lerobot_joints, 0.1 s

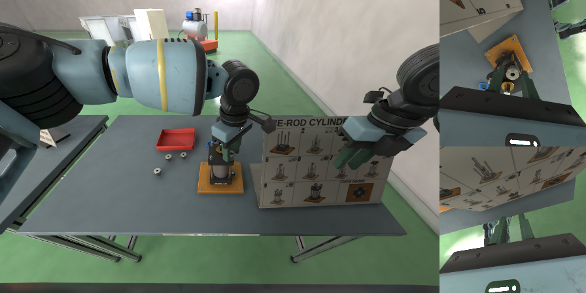R joints 113 64 -68 120 99 -107 -119, 417 -309 220, 0 1 -100, -7 -100 -1, 26. L joints 135 5 -105 84 111 -79 122, 488 -33 178, 0 0 -100, -74 67 0, 35. Torso joints 414. Base. Head 0 45. Camera 191 1 503, 71 0 -71, 0 -100 0
{"right_j1.pos": 113.5, "right_j2.pos": 64.1, "right_j3.pos": -68.1, "right_j4.pos": 119.8, "right_j5.pos": 99.3, "right_j6.pos": -107.1, "right_j7.pos": -119.3, "right_grip.pos": 23, "left_j1.pos": 135.4, "left_j2.pos": 5.2, "left_j3.pos": -105.0, "left_j4.pos": 84.0, "left_j5.pos": 111.2, "left_j6.pos": -79.5, "left_j7.pos": 122.2, "left_grip.pos": 32, "t1.pos": 413.9, "forward.pos": 0.0, "left.pos": 0.0, "turn_left.pos": 0.0, "pan.pos": 0.3, "tilt.pos": 45.0}

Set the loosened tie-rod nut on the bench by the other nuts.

{"right_j1.pos": 113.8, "right_j2.pos": 64.1, "right_j3.pos": -67.9, "right_j4.pos": 119.8, "right_j5.pos": 99.5, "right_j6.pos": -107.3, "right_j7.pos": -119.2, "right_grip.pos": 23, "left_j1.pos": 133.6, "left_j2.pos": 5.6, "left_j3.pos": -102.3, "left_j4.pos": 83.8, "left_j5.pos": 108.9, "left_j6.pos": -81.8, "left_j7.pos": 92.9, "left_grip.pos": 32, "t1.pos": 412.4, "forward.pos": 0.1, "left.pos": -0.1, "turn_left.pos": 0.0, "pan.pos": 0.3, "tilt.pos": 45.0}
